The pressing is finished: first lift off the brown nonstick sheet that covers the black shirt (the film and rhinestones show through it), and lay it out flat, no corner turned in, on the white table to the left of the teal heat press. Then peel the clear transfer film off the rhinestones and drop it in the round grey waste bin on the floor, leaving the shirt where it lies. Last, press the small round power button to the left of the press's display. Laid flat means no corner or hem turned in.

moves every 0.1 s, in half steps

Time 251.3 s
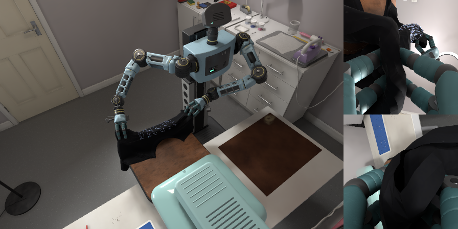C549 R405764445513553416492585553001t518495632i519512632m481510632r481494632e435697548 L504768491420519443485402489000t518500628i519484629m481482630r481500628e618725526

R492542518 L492540520e494556520
R494536516 L494536516e496548520
R498524510500502500500 L496524512e496532514
hold
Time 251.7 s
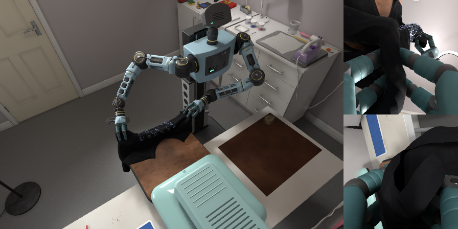C549 R404769447512553416493585552001t518495632i519512632m481510632r481494632e435702549 L502773493420519443485402489000t518500628i519484629m481482630r481500628e617733529

hold
hold
R500498502
hold
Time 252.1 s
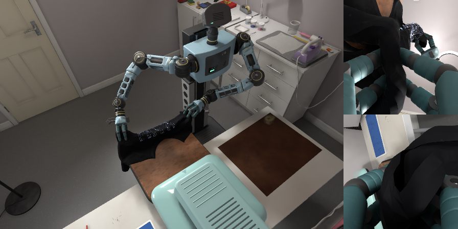C549 R404770447511553416493585553001t518495632i519512632m481510632r481494632e435702549 L502774493420519443485402489000t518500628i519484629m481482630r481500628e617734529

hold
hold
R502496500 L502498500
hold
